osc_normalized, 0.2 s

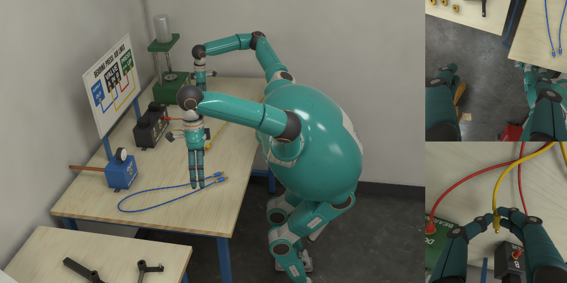R 445 -408 918, 8 3 -100, -32 95 1, 7, tips 0 -13 144, 12 10 146, -12 13 146. L 346 516 1185, 0 0 -100, 0 -100 0, 126, tips 0 75 145, 12 -74 147, -12 -74 147. Base. Camera 172 1557 1989, 10 -82 -56, -99 -5 -10

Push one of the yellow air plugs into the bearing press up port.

[-0.043, -0.331, -0.006, 0.003, 0.000, -0.244, 1.00, 0.000, 0.000, 0.000, 0.000, 0.000, 0.000, 0.000, 0.000, 0.000, 0.000, 0.000, 0.000, 0.000, 0.000, 0.000, -1.00, 0.000, 0.000, 0.000, 0.000, 0.000, 0.000, 0.000, 0.000, 0.000, 0.000, 0.000, 0.000]
